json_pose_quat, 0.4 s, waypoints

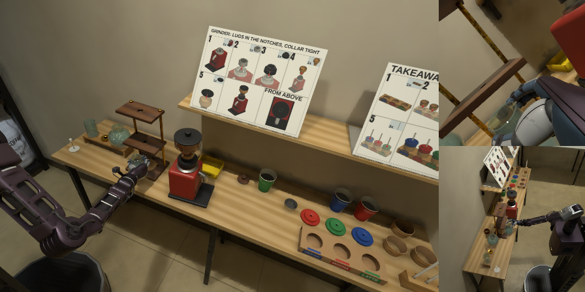R 430 -369 121, 81 57 -15, 57 -82 0, 44, tips 13 11 105, 20 68 105, 5 68 106, -9 36 47, -18 35 43. Base. Camera -268 -785 867, 77 6 -64, 16 -98 10
{"arm": {"position": [0.430, -0.369, 0.121], "rotation": [0.197, -0.725, -0.227, -0.620], "gripper": 0.044, "thumb": [0.013, 0.011, 0.105], "index": [0.020, 0.068, 0.105], "middle": [0.005, 0.068, 0.106], "ring": [-0.009, 0.036, 0.047], "little": [-0.018, 0.035, 0.043]}, "base": [0.000, 0.000, 0.000]}

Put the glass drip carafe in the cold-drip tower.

{"arm": {"position": [0.478, -0.381, 0.117], "rotation": [0.196, -0.726, -0.226, -0.619], "gripper": 0.029, "thumb": [0.015, 0.030, 0.102], "index": [0.019, 0.059, 0.104], "middle": [0.004, 0.059, 0.104]}}
